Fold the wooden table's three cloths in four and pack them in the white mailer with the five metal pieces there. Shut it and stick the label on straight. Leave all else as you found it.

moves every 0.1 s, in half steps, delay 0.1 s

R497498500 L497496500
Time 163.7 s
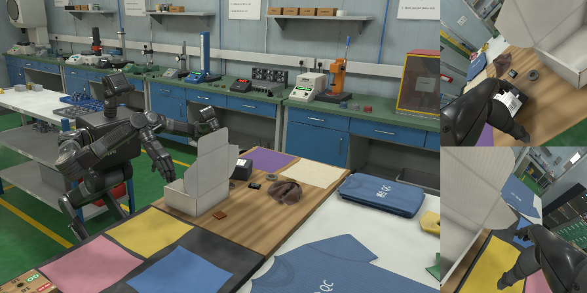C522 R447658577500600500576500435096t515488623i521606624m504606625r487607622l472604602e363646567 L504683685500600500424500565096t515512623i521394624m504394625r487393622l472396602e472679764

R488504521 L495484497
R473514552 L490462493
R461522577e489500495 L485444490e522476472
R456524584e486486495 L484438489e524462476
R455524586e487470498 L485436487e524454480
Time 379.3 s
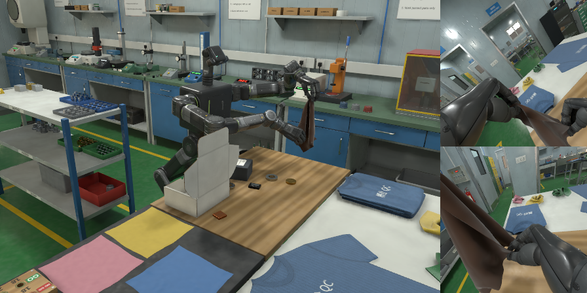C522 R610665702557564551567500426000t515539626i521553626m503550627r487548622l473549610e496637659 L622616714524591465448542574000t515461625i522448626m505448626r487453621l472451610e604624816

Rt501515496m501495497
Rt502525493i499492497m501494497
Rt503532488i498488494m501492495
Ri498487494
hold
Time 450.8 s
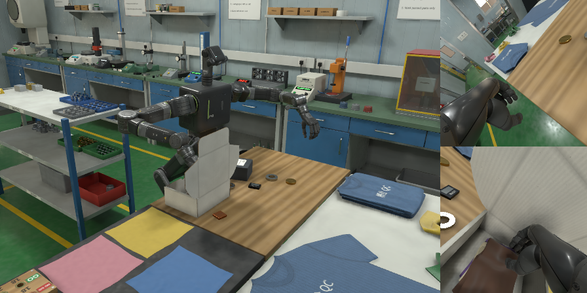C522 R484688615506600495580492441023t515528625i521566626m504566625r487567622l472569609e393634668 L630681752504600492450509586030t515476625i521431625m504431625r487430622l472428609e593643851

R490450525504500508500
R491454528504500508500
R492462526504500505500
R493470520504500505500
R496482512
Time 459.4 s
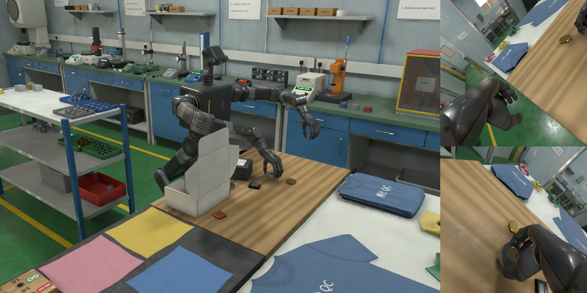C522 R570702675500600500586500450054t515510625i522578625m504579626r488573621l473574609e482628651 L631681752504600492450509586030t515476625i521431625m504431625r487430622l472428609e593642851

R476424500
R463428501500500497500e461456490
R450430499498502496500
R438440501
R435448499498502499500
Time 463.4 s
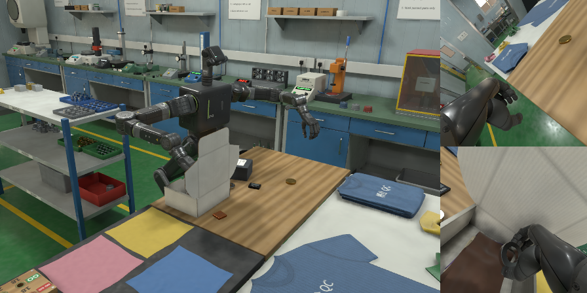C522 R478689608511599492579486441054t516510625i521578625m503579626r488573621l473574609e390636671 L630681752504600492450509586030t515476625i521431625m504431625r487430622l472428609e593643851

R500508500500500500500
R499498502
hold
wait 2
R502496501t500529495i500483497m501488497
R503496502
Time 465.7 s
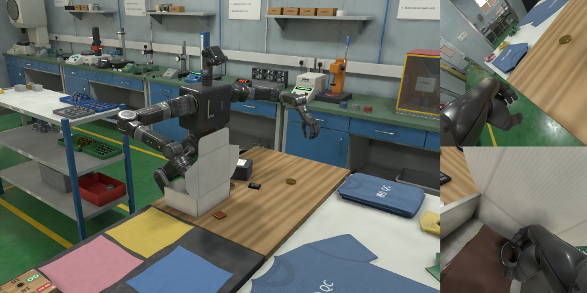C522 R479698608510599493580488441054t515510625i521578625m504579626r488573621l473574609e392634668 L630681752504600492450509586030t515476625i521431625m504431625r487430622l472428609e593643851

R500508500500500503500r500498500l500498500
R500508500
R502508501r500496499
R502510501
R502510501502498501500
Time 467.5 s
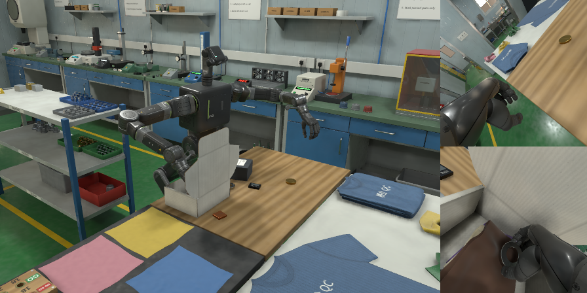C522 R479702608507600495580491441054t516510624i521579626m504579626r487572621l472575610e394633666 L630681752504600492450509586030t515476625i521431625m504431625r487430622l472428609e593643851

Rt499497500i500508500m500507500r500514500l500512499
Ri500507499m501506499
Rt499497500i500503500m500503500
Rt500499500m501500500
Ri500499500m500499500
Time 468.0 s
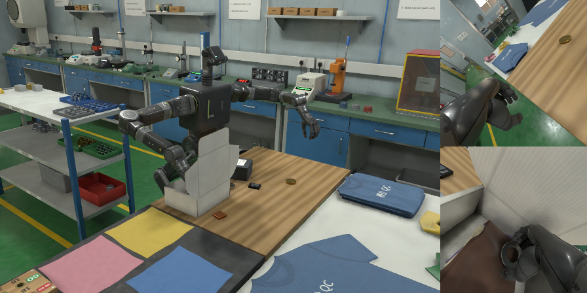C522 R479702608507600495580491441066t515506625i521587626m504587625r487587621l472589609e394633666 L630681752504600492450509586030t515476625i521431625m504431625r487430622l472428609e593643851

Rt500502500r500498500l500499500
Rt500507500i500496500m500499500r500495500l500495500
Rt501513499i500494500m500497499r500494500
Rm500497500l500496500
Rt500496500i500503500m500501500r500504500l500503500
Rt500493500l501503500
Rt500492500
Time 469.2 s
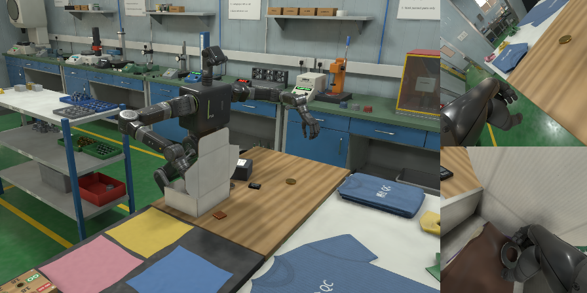C522 R479700608507600495580491441065t515506624i521587625m504586625r487587621l473587609e394634667 L630681752504600492450509586030t515476625i521431625m504431625r487430622l472428609e593643851

R498412528t500501500
R500422539500500497500l500501500
R506440551
R514454561
R525466573e492510511
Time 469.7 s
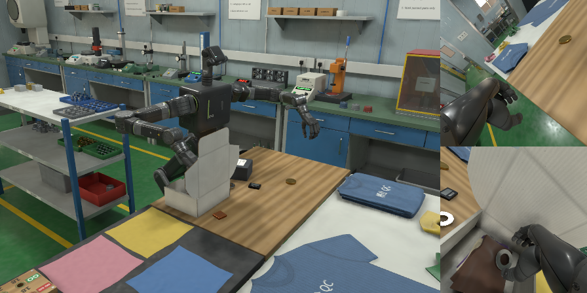C522 R479682615509599494580489441064t515507624i521587625m504587625r487587621l473589609e388635672 L630681752504600492450509586030t515476625i521431625m504431625r487430622l472428609e593643851

R534472587502498501500e497508505
R542478590e509504494
R548482592502498501500
R553486585502498501500
R557490579500498503500
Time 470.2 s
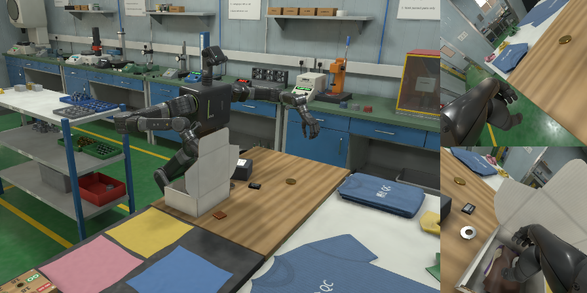C522 R487675635508599494581490442064t515507624i521587625m504587625r487587621l473589609e388636673 L630681752504600492450509586030t515476625i521431625m504431625r487430622l472428609e593643851

R562494572502498504500
R566496570
R568496570503496502500
R568494567
R569496565
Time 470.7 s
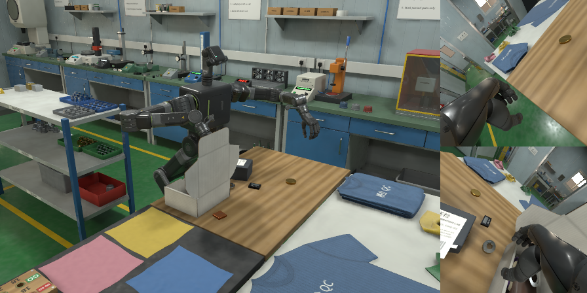C522 R502674652506600495582492443064t515507624i521587625m504587625r487587621l473589609e400630662 L630681752504600492450509586030t515476625i521431625m504431625r487430622l472428609e593643851

R570496564502498501500e597460448 Le500500500
R568498560502496501500
R567496554502496501500
R568500550
R573500542502498501500
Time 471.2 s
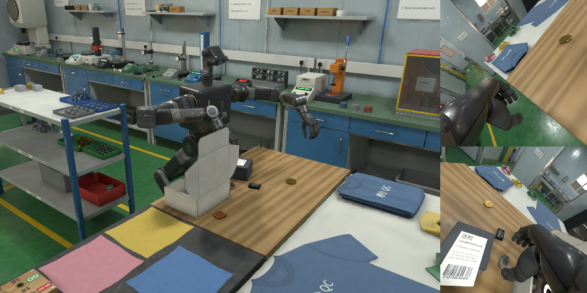C522 R518674667505600497583494445064t515507624i521587625m504587625r487587621l473589609e423622650 L631681752504600492450509586030t515476625i521431625m504431625r487430622l472428609e593643851

R580502532502496501500e612474486
R588504525502496501500e612476493
R593506516502496501500
R596508509
R598508503502498501500
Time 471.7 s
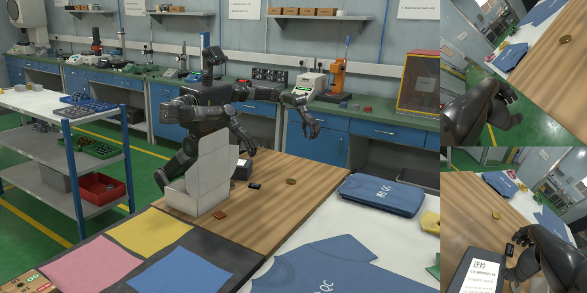C522 R538675674503600498585496447064t515507624i521587625m504587625r487587621l473589609e449616646 L631681752504600492450509586030t515476625i521431625m504431625r487430622l472428609e593643851

R598512500500496500500
R594512495500496500500e586504516
R589514491500496500500e579506519
R585516486e569506519
R584522485500498500500
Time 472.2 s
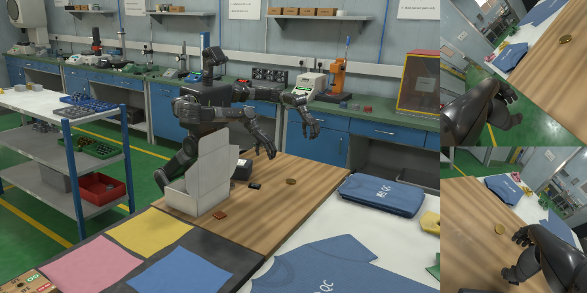C522 R562678673502600499586498449064t515507624i521587625m504587625r487587621l473589609e471616648 L631681752504600492450509586030t515476625i521431625m504431625r487430622l472428609e593643851

R583530480500498500500
R584540478500496500500
R580546476
R574552474500498500500
R559560475500498500500e552538527
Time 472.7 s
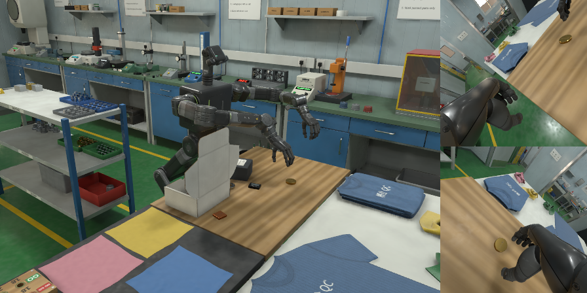C522 R583686669500600500587500451064t515507624i521587625m504587625r487587621l473589609e487622654 L631681752504600492450509586030t515476625i521431625m504431625r487430622l472428609e593642851

R547564479e542538524
R528562485e529538518
R515554489e518534513
R505536493
R500516497
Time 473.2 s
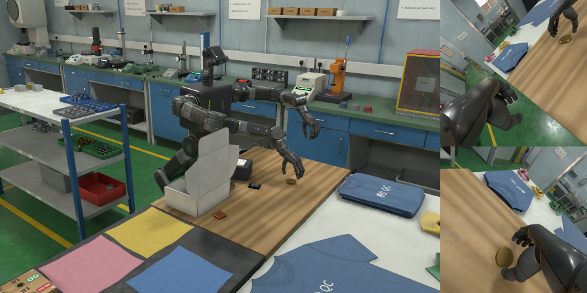C522 R593700664500600500588500452064t515507624i521587625m504587625r487587621l473589609e497631659 L631681752504600492450509586030t515476625i521431625m504431625r487430622l472428609e593643851

hold
hold
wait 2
R496498499
hold
hold
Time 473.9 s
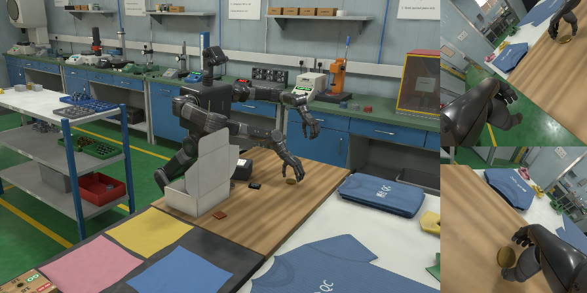C522 R593703664500600500588500452064t515507624i521587625m504587625r487587621l473589609e497632659 L631681752504600492450509586030t515476625i521431625m504431625r487430622l472428609e593643851

hold
R497504498
R496510499500498500500
R497516500
R497514500
R499516502
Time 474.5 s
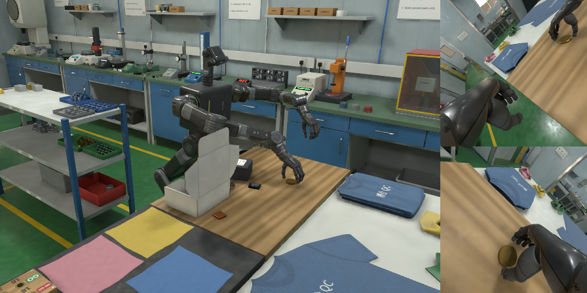C522 R593705664500600500588500453064t515507624i521587625m504587625r487587621l473589609e497634659 L631681752504600492450509586030t515476625i521431625m504431625r487430622l472428609e593643851

R497514500
R497510500
hold
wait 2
Rt500506500i500494500m500494500r500494500l500494500
Rt500512500i500489500m500489500r500489500l500488500
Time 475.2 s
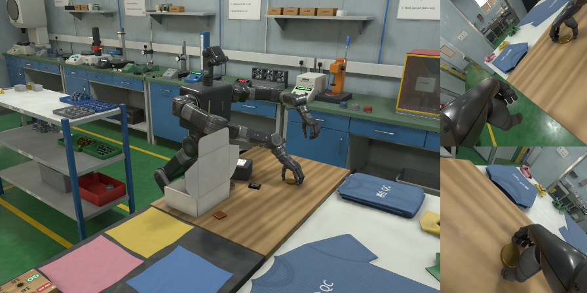C522 R593708664500600500588500453064t515507624i521587625m504587625r487587621l473589609e497636660 L631681752504600492450509586030t515476625i521431625m504431625r487430622l472428609e593643851

Rt500512500i500488500m500488500r500488500l500488500
Rt499500500i500501500m499500500r500495500l500497500
R497498500502498501500t500510498i499495499m500499499r500497500l500498500
Rt501521496i499490498m500496499
Rt502529493i499484497m500492498r500498500
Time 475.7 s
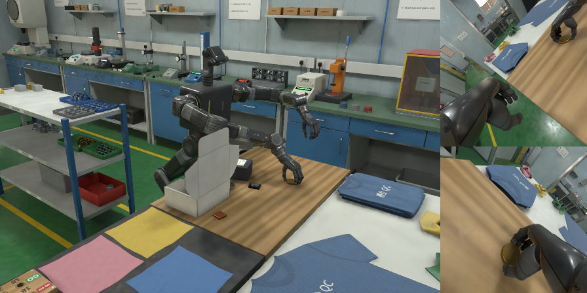C522 R593708664500600500588500453048t515515624i521579625m504579625r487576621l473578609e497636660 L631681752504600492450509586030t515476625i521431625m504431625r487430622l472428609e593643851

hold
Rt502527493i500482497m500490498r500497500l500497500
Rm501490498
hold
hold
R494478501
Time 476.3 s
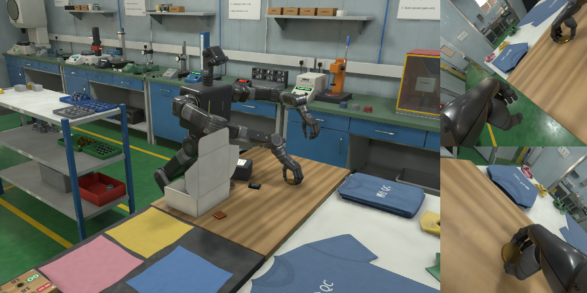C522 R593708664500600500588500453044t515519624i521578625m504578625r487572621l473573609e497636660 L631681752504600492450509586030t515476625i521431625m504431625r487430622l472428609e593643851

R491456503500502500500
R488432504500502497500
R480426508e482456487
R467428509500502497500e471454482
R458436512e467456482
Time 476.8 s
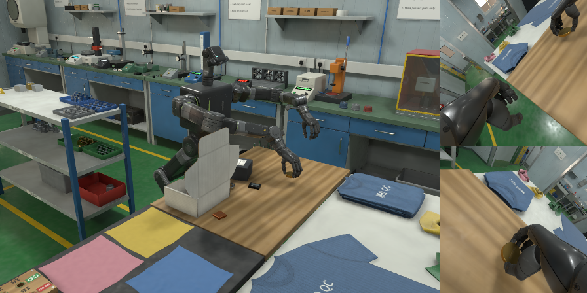C522 R591696665501600500588499453044t515519624i522578625m504578625r487572621l473573609e494630657 L631681752504600492450509586030t515476625i521431625m504431625r487430622l472428609e593643851

R444446514500504500500
R435448516498504499500
R427452517
R420456517500502497500
R415460516501504498500
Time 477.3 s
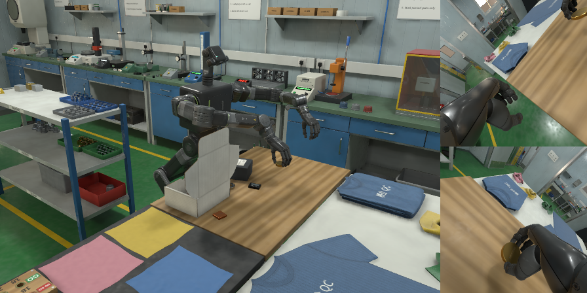C522 R577684669502600499587497450044t514519624i522578625m504578625r487572621l473573609e483621652 L631681752504600492450509586030t515476625i521431625m504431625r487430622l472428609e593643851

R414466515t504527493e438478481
R418474513500502500500e440478485
R418480509498502499500
R418482506
R413486505498502499500
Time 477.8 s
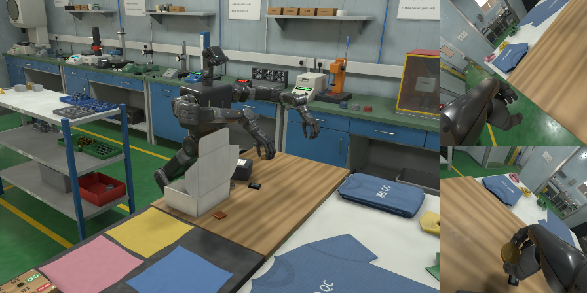C522 R555678672504600498585495448043t516519624i522578625m504577625r487572621l473573609e464617647 L631681752504600492450509586030t515476625i521431625m504431625r487430622l472428609e593643851

R412488504500502500500
R410488503500502500500
R408488499500502500500e414500501
R410490496498502499500e407500501
R413492488498502499500
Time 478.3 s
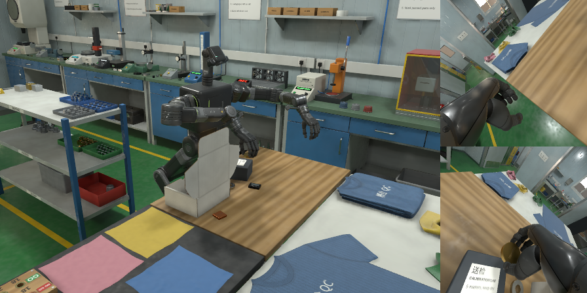C522 R537675673505600497584494447043t516519624i522578625m504577625r487572621l473573609e449618645 L631681752504600492450509586030t515476625i521431625m504431625r487430622l472428609e593643851

R419494480498502499500
R427494471t501527493
R435496464498502499500
R439498458500504497500
R441498452
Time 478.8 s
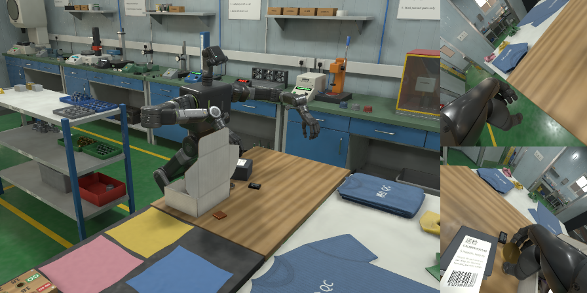C522 R519675667507600496583492445043t515519624i522578625m504577625r487572621l473573609e425621649 L631681752504600492450509586030t515476625i521431625m504431625r487430622l472428609e593643851

R440498446498502499500
R441498442498502499500
R439500440497502498500
R440500439498502496500
R440500439498504496500
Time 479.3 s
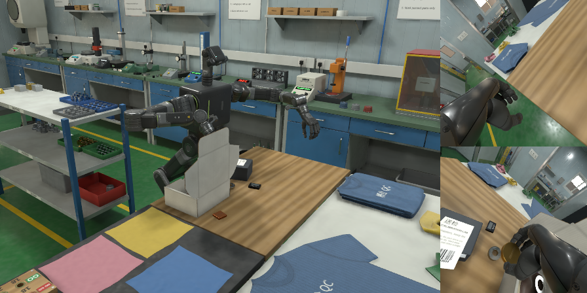C522 R505675654508599494582490444043t515519624i522578625m504577625r487572621l473573609e404629659 L631681752504600492450509586030t515476625i521431625m504431625r487430622l472428609e593643851

R444500437
R448504435498504499500e455522544
R456506430498502499500e467522533
R463512423498502499500
R470516421498502499500
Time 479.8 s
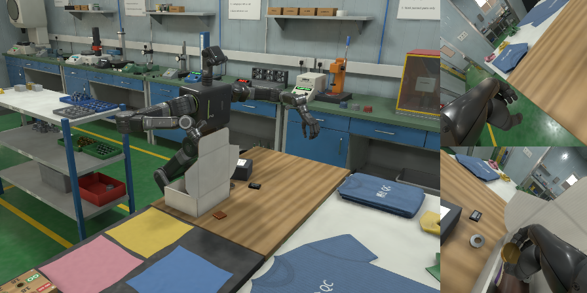C522 R492676638511599493581487442043t515519624i522578625m504577625r487572621l473573609e391635670 L630681752504600492450509586030t515476625i521431625m504431625r487430622l472428609e593643851

R479524425498504499500
R487530435
R494544452498502499500
R500554466
R504556481
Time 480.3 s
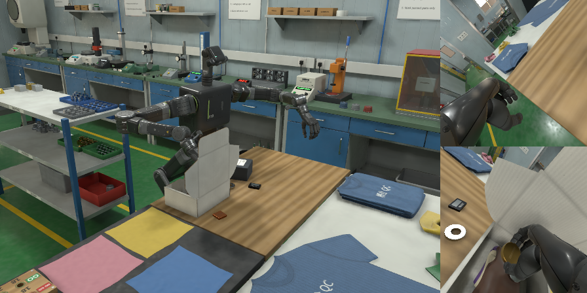C522 R488685623511599492579486441043t515519624i522578625m504577625r487572621l473573609e390635670 L630681752504600492450509586030t515476625i521431625m504431625r487430622l472428609e593643851

R505548489
R503528495
hold
hold
hold
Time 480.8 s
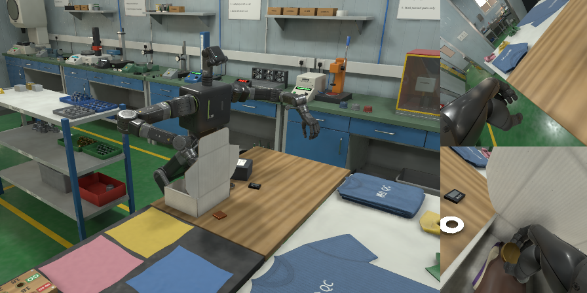C522 R488693620511599492579486441043t515519624i522578625m504577625r487572621l473573609e393634668 L630681752504600492450509586030t515476625i521431625m504431625r487430622l472428609e593643851

hold
hold
R503496502
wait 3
R502498501
R502502501
R500506500502500501500
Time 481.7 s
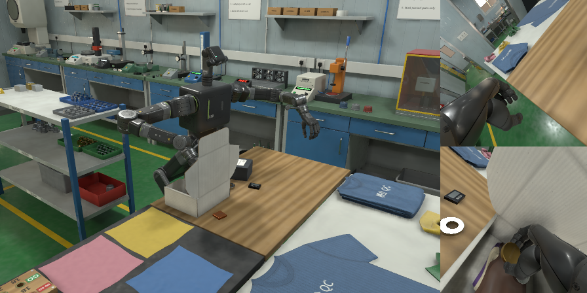C522 R489693621511599492579486441043t515519624i522578625m504577625r487572621l473573609e393634668 L630681752504600492450509586030t515476625i521431625m504431625r487430622l472428609e593643851

R500510500
R501510498
R502510501
R500510500500500503500
R500510500
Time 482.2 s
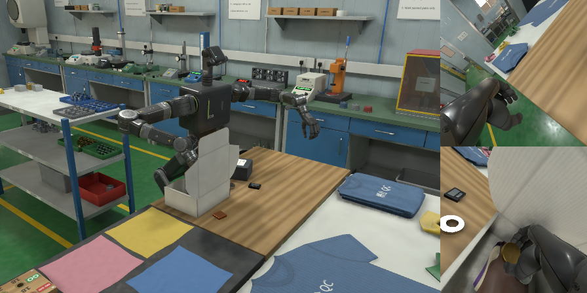C522 R489695620511599492579487441043t515519624i522578625m504577625r487572621l473573609e394633667 L630681752504600492450509586030t515476625i521431625m504431625r487430622l472428609e593643851

R500510500
R502510501502500501500
R502510501
R503510500
R500510500
